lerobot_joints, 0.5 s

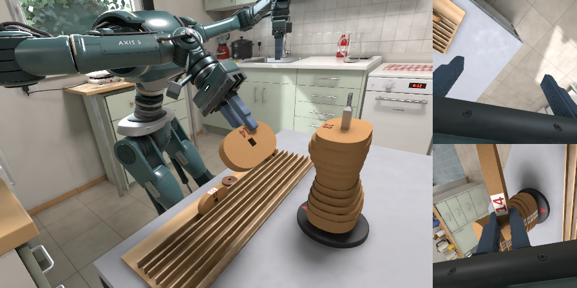R joints 102 91 -104 131 47 -70 -19, 439 -417 264, 64 -27 -72, -66 28 -70, 15. L joints 104 40 -86 97 102 -102 58, 463 176 343, 0 0 -100, 0 100 0, 110. Torso joints 410. Base. Camera 517 -852 433, -29 86 -41, 96 28 -8
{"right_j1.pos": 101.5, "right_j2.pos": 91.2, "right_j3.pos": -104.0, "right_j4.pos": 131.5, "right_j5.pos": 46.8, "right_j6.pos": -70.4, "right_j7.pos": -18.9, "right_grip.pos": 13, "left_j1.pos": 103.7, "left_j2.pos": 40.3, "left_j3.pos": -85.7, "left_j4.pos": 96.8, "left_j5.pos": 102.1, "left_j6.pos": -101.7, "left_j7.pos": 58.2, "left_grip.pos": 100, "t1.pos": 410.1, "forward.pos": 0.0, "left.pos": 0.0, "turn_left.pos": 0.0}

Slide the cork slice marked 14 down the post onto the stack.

{"right_j1.pos": 106.1, "right_j2.pos": 76.8, "right_j3.pos": -108.9, "right_j4.pos": 128.9, "right_j5.pos": 23.7, "right_j6.pos": -73.3, "right_j7.pos": -2.1, "right_grip.pos": 0, "left_j1.pos": 103.7, "left_j2.pos": 40.3, "left_j3.pos": -85.7, "left_j4.pos": 96.8, "left_j5.pos": 102.1, "left_j6.pos": -101.7, "left_j7.pos": 58.1, "left_grip.pos": 100, "t1.pos": 410.1, "forward.pos": 0.0, "left.pos": 0.0, "turn_left.pos": 0.0}
